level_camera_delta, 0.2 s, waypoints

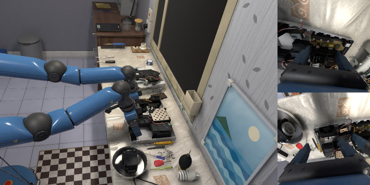R 62 729 683, 35 93 7, -19 0 98, 94. L 62 774 860, 26 96 6, -20 -1 98, 83. Camera 1550, 6 62 78, 99 -10 0

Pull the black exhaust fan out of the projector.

R504501517500500502500 L500502499500500500490
